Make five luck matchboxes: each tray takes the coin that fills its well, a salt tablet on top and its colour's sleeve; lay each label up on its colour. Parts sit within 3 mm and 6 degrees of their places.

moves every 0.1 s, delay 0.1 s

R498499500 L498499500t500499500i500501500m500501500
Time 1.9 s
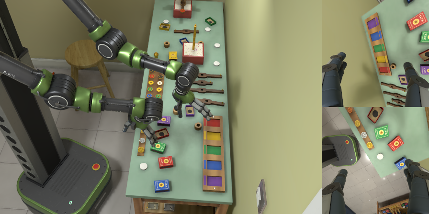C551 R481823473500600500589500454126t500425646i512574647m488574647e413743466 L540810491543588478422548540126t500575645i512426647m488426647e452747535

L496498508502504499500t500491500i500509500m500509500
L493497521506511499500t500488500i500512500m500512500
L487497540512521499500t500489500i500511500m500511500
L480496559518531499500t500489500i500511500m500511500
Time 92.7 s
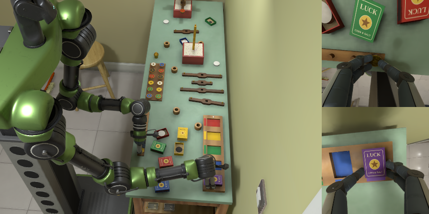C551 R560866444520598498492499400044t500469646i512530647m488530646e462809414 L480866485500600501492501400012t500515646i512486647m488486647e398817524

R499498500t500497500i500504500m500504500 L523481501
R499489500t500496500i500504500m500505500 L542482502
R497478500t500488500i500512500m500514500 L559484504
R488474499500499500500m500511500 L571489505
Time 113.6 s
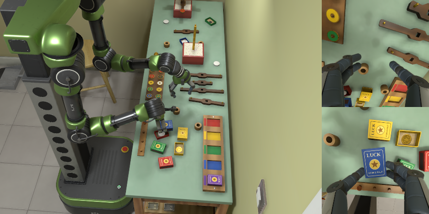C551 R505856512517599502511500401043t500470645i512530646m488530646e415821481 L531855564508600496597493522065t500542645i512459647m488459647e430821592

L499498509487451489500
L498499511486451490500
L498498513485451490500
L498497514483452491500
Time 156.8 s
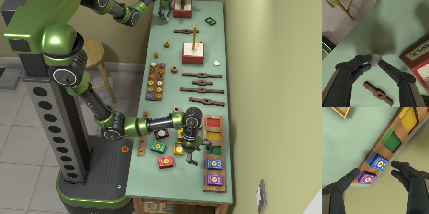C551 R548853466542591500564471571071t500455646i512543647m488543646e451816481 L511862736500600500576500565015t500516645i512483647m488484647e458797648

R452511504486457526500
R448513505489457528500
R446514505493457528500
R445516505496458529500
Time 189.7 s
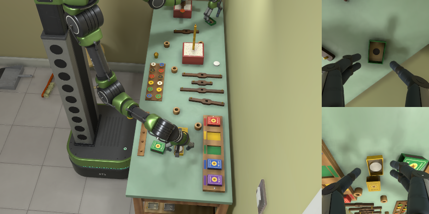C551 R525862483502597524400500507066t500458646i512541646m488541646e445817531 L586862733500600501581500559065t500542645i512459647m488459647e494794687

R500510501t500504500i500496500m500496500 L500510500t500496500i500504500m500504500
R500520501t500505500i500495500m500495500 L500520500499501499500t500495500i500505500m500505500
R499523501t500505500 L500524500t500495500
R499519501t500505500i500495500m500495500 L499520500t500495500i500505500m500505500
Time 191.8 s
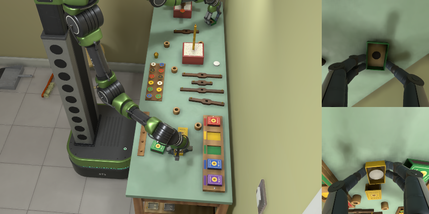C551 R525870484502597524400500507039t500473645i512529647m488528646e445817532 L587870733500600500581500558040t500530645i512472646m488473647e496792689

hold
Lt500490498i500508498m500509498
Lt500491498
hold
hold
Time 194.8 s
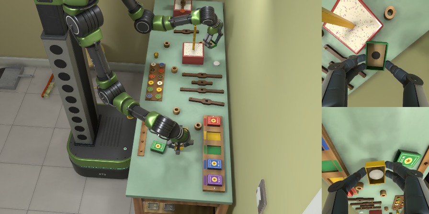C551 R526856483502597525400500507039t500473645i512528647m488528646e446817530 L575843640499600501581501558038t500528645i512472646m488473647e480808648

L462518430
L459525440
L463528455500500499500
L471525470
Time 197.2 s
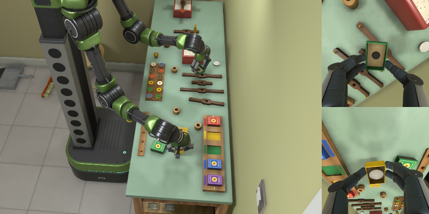C551 R525856473502597525400500507039t500473645i512528647m488528646e445817519 L558854602500600500581500559038t500528645i512472646m488473647e468812630

B499446500
B500441500
B500438501
B500437501
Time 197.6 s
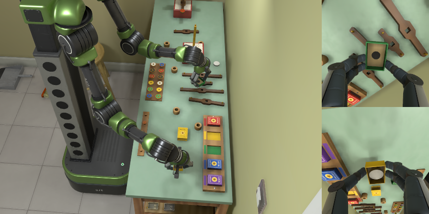C551 R523856448502597525400500507039t500473645i512528647m488528646e444817495 L556854577500600500581500559038t500528645i512472646m488473647e466812606

B499437501
B499440501
B499444501
B500450500
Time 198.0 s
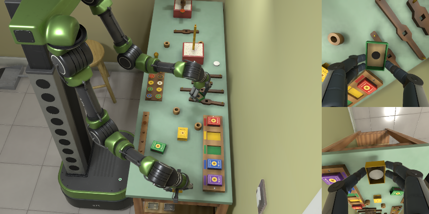C551 R522856423502597526400500507039t500473645i512528647m488528646e442817469 L554854552500600500581500559038t500528645i512472646m488473647e464812581

B500457500
B500467501
B500476501
B500487500
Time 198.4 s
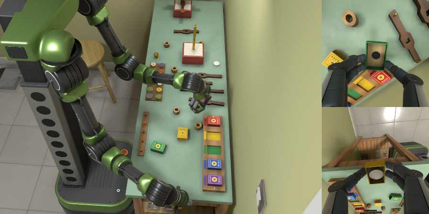C551 R521856408501597526400500506039t500473645i512528647m488528646e441817455 L553854537500600500581500559038t500528645i512472646m488473647e463812566

hold
hold
hold
hold
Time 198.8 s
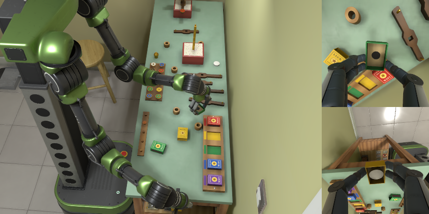C551 R521856408501597525400500506039t500473645i512528647m488528646e441817454 L553854537500600500581500559038t500528645i512472646m488473647e462812565

hold
L495495489
R499499501 L490492477500499500500
L483492459500498500500
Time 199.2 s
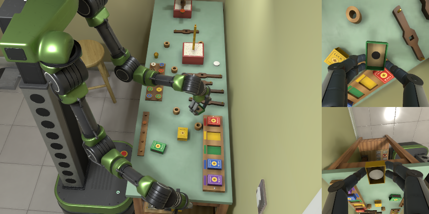C551 R521856407502597525400500507039t500473645i512528647m488528646e441817453 L552854534500600500581500559038t500528645i512472646m488473647e463812564

L477495443500497500500
Rt500508499i500490498m500492498 L472500432500497500500
L470504427500497500500
L470507426500497500500
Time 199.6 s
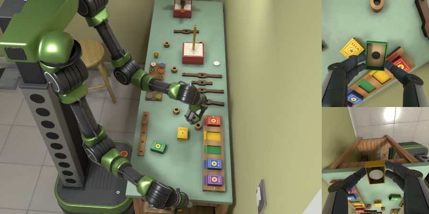C551 R521856408501597525400500506039t500472646i512528647m488528646e441817454 L544853515500600500579500562038t500528645i512472646m488473647e463810556

L470511427500497500500
L471515429
L473517434499497500500
L478518446
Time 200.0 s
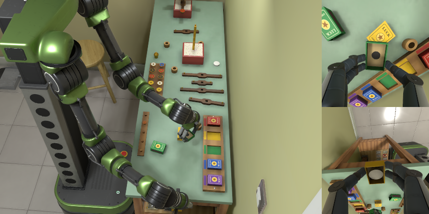C551 R521856408501597525400500506039t500472646i512527647m488528646e441817454 L536857492500600501577499564038t500528645i512472646m488473647e463805544

L483517461
L489512477
hold
hold
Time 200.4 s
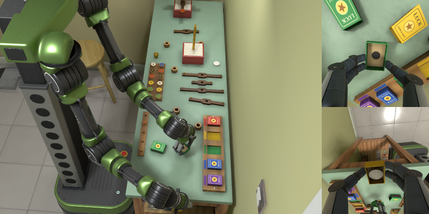C551 R521856407501597525400500506039t500472646i512527647m488528646e441817454 L532862482500600500576500565038t500528645i512472646m488473647e464801538

hold
hold
L499509501
L498519500
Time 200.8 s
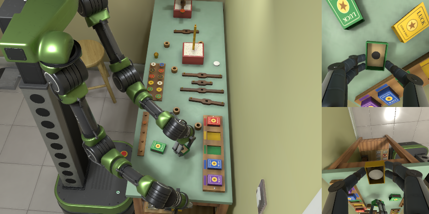C551 R521856408501597525400500506039t500472646i512527647m488528646e441817454 L531863481500600500576500565038t500528645i512472646m488473647e464801538

L498523501
L498520501
L498512501
hold
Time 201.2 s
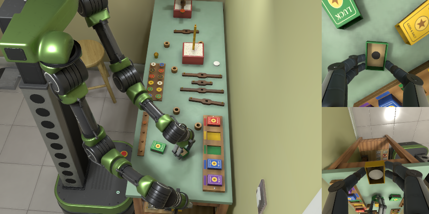C551 R521856407501597525400500506039t500472646i512527647m488528646e441817454 L531869481500600500576500565038t500528645i512472646m488473647e464800537

Rt500510497i500492497
hold
hold
Lt500496499i500504499m500505499
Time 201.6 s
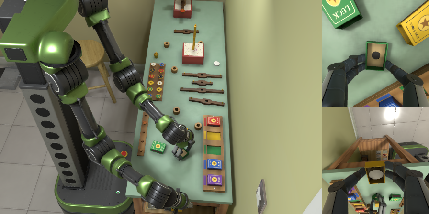C551 R521856408502597525400500506038t500472645i512528646m488528646e441817454 L531870481500600500576500565038t500528645i512472646m488473647e464800537

L500500501t500501500i500501500m500501500
Lt500502500i500498500m500498500
L499497501t500502500i500497500m500497500
L499485501t500503500i500496500m500496500
L499474501t500503500i500496500m500496500
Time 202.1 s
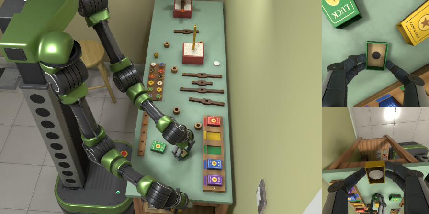C551 R521856408501597525400500506038t500472645i512528646m488528646e441817454 L531870481500600500576500565043t500531645i512470646m488471647e464800537

L499475501t500503500m500496500
L499483501
hold
L499497501t500501500
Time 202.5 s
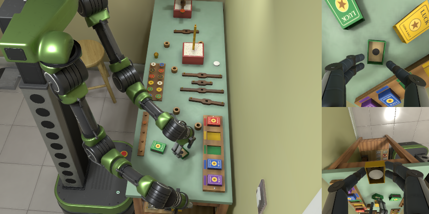C551 R521856408502597525400500506038t500472645i512528646m488528646e441817454 L531863481500600500576500565050t500534645i512467646m488467647e464801538

hold
hold
L499496507501505500500t500509500i500491500m500492500
L499493514503512500500t500511500i500489500m500490500
L499490524505522500500
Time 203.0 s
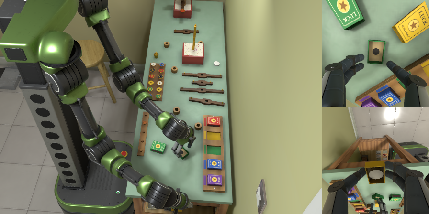C551 R521856407501597525400500506038t500472645i512528646m488528646e441817454 L531862482500600500577500563057t500538645i512464646m488463647e463802539

L498489532507530501500
L498492538508536501500
L498495540508538502500
L498500540508537502500
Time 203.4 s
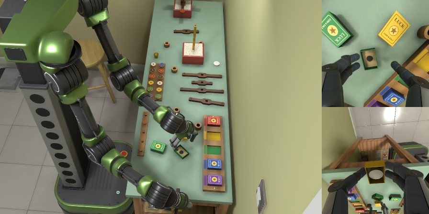C551 R521856408502597525400500506038t500472645i512528646m488528646e441817454 L531860491500600507593497536071t500545645i512457646m488457647e457809548

L498503538508535503500
L498506532507530503500
L499507524505523503500
L499505515503514502500
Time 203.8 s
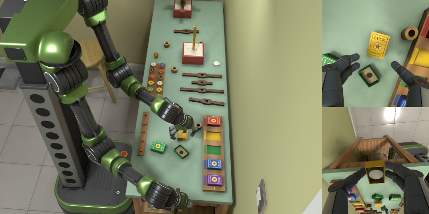C551 R521856408502597525400500506038t500472645i512528646m488528646e441817454 L530861503501599515600499500071t500545645i512456646m488457647e452814557

hold
L499501504501503500500
hold
hold
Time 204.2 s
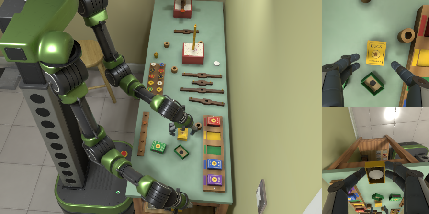C551 R521856407501597525400500506038t500472645i512528646m488528646e441817454 L530862505501598517600500491071t500545645i512456646m488457647e452815559

hold
L499509501t500495500i500504500m500504500
L499517501i500505500m500505500
L499520501t500495500i500505500
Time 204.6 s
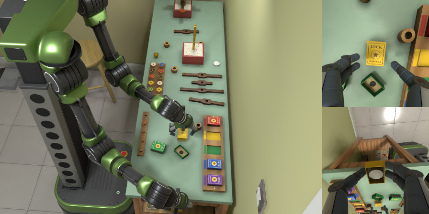C551 R521856408502597525400500506038t500472645i512528646m488528646e441817454 L530864505501598518600500491066t500542645i512459646m488459647e451815559

L499516501t500495500i500505500m500505500
Lt500495500i500505500m500505500
L499504501t500495500i500505500m500505500
Lt500495500i500505500m500505500
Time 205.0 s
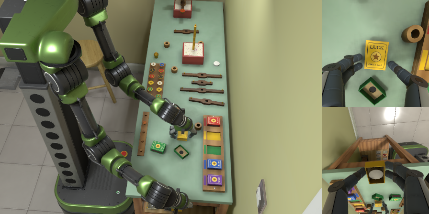C551 R521856408501597525400500506038t500472645i512528646m488528646e441817454 L530868505501598518600500491054t500536645i512465646m488465647e451815559

Lt500495500i500505500m500505500
Lt500495500i500505500m500505500
Lt500495500i500505500m500505500
Lt500500501i500505500m500505500
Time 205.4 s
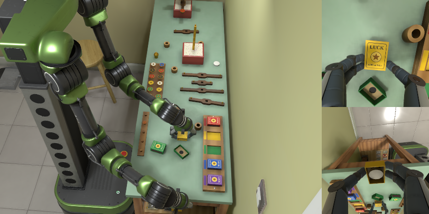C551 R521856408501597525400500506038t500472645i512528646m488528646e441817454 L530868505501598518600500491046t500532646i512469647m488470647e451815559

Lt500498500i500501500m500502500
L500498501t500494499i500503499m500504499
R500498505500498500500 L500487501t500489497i500505499m500506498
R501498509500497500500 L499477501499498499500t500489497i500506498m500507498
R501497513500495500500 L496475501497493498500i500508498m500509498
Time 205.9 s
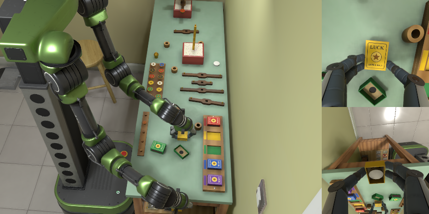C551 R521856408501597525400500506038t500472645i512528646m488528646e441817454 L530867505501598518600500491044t500531645i512470646m488470647e451815559

R501497516500494500500 L491481501494485496500
R502497520500493500500 L485486502490475493500
R503498524500492500500 L480488503485466491500i500508499
R504498528500490500500 L478489504482460489500
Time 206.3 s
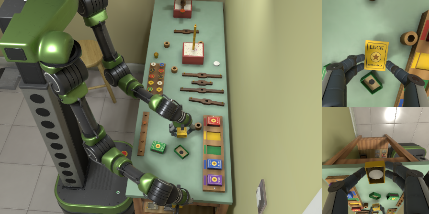C551 R522855413500597525400500499038t500472645i512528646m488528646e441817455 L528861505504599511600495508043t500530645i512470646m488470647e448816561

R504498531500489500500 L478488504479457489500
R504498534500488499500 L479489505478456491500
R505499536500487499500 L480489505476457492500
R505499538500486499500 L482490506475457494500
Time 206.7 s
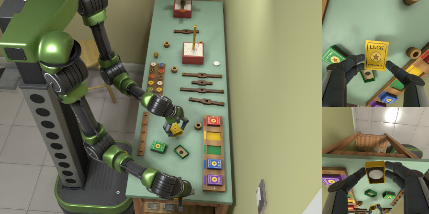C551 R523855424496597525401500486038t500472645i512528646m488528646e440818458 L521857506515598490582493558043t500530645i512470646m488470647e442818566

R505500539500485500500 L482491506474457496500
R505499540501485500500i500492499 L483492506473458498500
R506499540501485500500 L484492506472458500500
R506499540501486500500 L485493506472459503500
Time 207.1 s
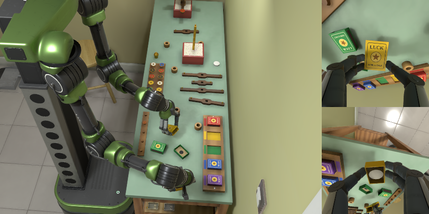C551 R525855434493597524404500472038t500472645i512528646m488528646e440818461 L516855507526593474553509585043t500530645i512470646m488470647e437820572

R505500540500486500500 L486494507472459505500
R505500540500486500500 L487495507472459508500
R505500539500485500500 L488496507473459510500
R506499539500485500500 L489497506473459512500
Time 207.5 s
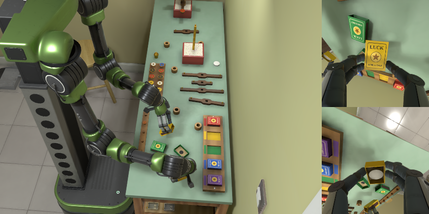C551 R527856446489597523409500458038t500472645i512528646m488528646e441818464 L512853508536585461511538592043t500530645i512470646m488470647e434821577

R506500539500485500500 L489498506473460514500
R506500540500486499500 L490499506474460515500
R505500540501486499500 L491500506474461517500
R505500540501486500500 L492500505475461519500
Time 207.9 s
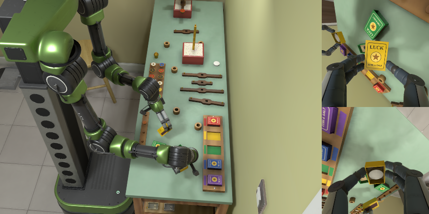C551 R529856458486597521417500444038t500472645i512528646m488528646e442818466 L509852510543578455467560572043t500530645i512470646m488470647e431821580

R505500539501485500500 L492501504476460520500
R505500539500485500500 L493502504477460521500
R505500539500485500500 L493504503479460522500
R505500540500486500500 L494505502480460523500
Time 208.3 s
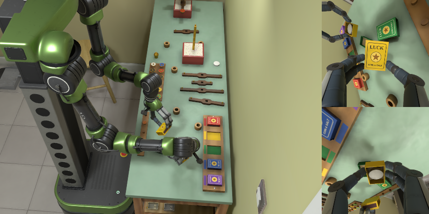C551 R531856472482597518429500430038t500472645i512528646m488528646e445818468 L507853511547576454427562528043t500530645i512470646m488470647e428821583

R506500539500486500500 L494505502481460523500
R505501537500487500500 L494506501482459523500
R504501534501488500500 L495506500483459523500
R504501531501489499500 L495508499484458523500
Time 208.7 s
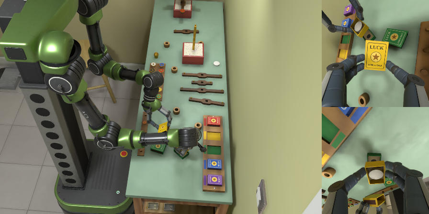C551 R532856482480597515439500421038t500472645i512528646m488528646e449817470 L506855511547578459412546487043t500530645i512470646m488470647e425821585

R503501528501490499500 L495508499486458523500
R503501523500491500500 L495509498488457522500
R501501520500493500500 L495509497490456522500
R496501518500494500500 L495509496493457520500
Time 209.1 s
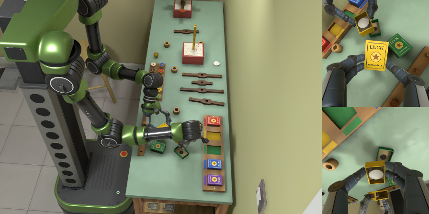C551 R534857490478597513448500415038t500472645i512528646m488528646e451816472 L505857511544584468421520442043t500530645i512470646m488470647e423821586

R490501519500495500500 L495507496495459519500
R485500517 L496504496496465515500
R484499514 L497502497498473511500
R487499509 L498501498499483507500
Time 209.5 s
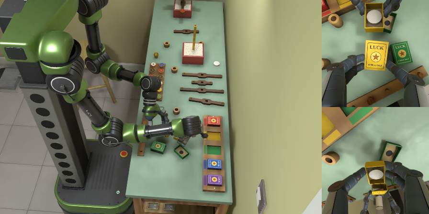C551 R531857496478597512452500412038t500472645i512528646m488528646e449817473 L504860510538591481450503413043t500530645i512470646m488470647e423821587

L498500499499491503500
hold
hold
hold
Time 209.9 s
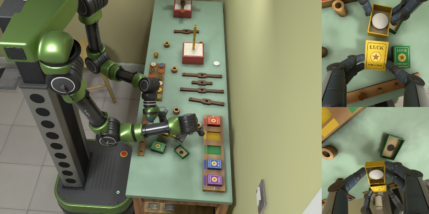C551 R529857498478597512452500412038t500472645i512528646m488528646e447817474 L503860510536592484460500408043t500530645i512470646m488470647e423821587

hold
R498500500
R496500502 L499500500501500499500
R495500502
R494500503
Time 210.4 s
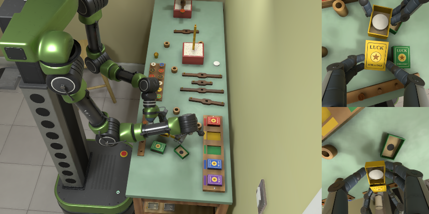C551 R528858498478597512452500412038t500472645i512528646m488528646e447817474 L503860510536592485460501408043t500530645i512470646m488470647e423821587

R494501502 L499500501500500499500
R494501501
R494501501
R494501501 L500498500500500501500
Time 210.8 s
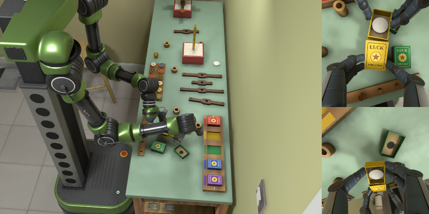C551 R527858498478597512452500412038t500472645i512528646m488528646e445818474 L503861510537592485460501408043t500530645i512470646m488470647e422821587

R494501502 L501497500502502504500
R494500503 L502495501504503508500
R493499503 L503494501505505511500
R492499504 L504493501505505511500
